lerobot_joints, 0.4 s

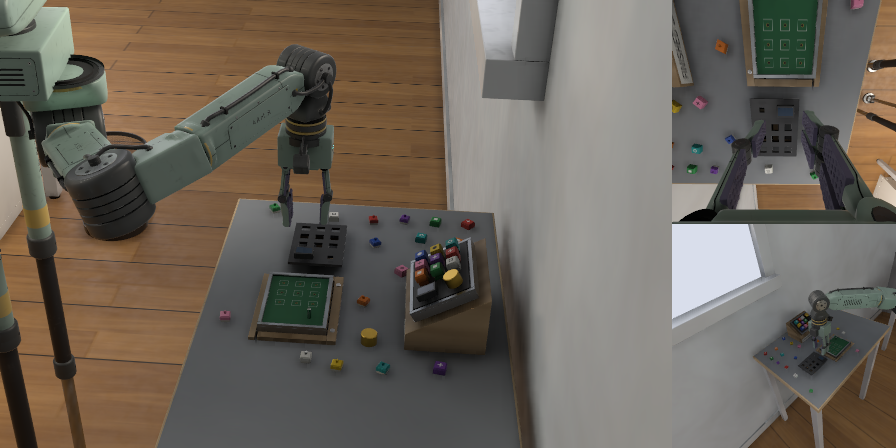R joints 74 99 -73 120 107 -100 -35, 611 -84 905, 0 1 -100, -99 11 0, 46. Torso joints 591. Base. Camera 603 -1417 1694, 4 85 -52, 100 -3 2
{"j1.pos": 74.1, "j2.pos": 99.3, "j3.pos": -72.6, "j4.pos": 120.5, "j5.pos": 107.3, "j6.pos": -99.5, "j7.pos": -34.5, "grip.pos": 38, "t1.pos": 591.5, "forward.pos": 0.0, "left.pos": 0.0, "turn_left.pos": 0.0}

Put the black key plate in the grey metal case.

{"j1.pos": 74.5, "j2.pos": 99.0, "j3.pos": -73.3, "j4.pos": 121.0, "j5.pos": 106.6, "j6.pos": -98.8, "j7.pos": -34.4, "grip.pos": 38, "t1.pos": 591.3, "forward.pos": -0.1, "left.pos": 0.0, "turn_left.pos": 0.0}
